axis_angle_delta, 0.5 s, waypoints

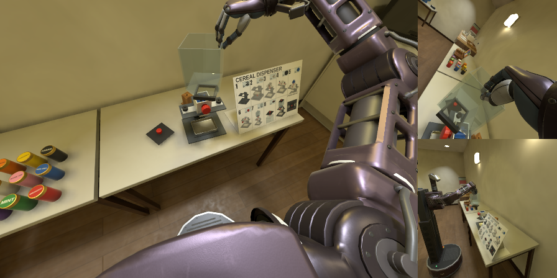R 523 -167 474, 10 40 -91, 22 88 42, 0, tips 12 35 104, 17 46 105, 2 43 106, -10 43 102, -23 44 91. Base. Camera 120 -21 640, 54 -14 -83, -25 -97 0

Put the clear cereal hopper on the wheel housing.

position: 0.0 0.0 0.1; rotation: 0.95 -0.29 0.07 0.2; thumb: -0.1 3.1 -1.8; index: -0.2 -2.4 -1.4; middle: 0.2 -1.2 -0.7; ring: 0.1 -0.4 -0.2; little: 0.0 -0.1 -0.1
base: 3.0 10.9 -6.8
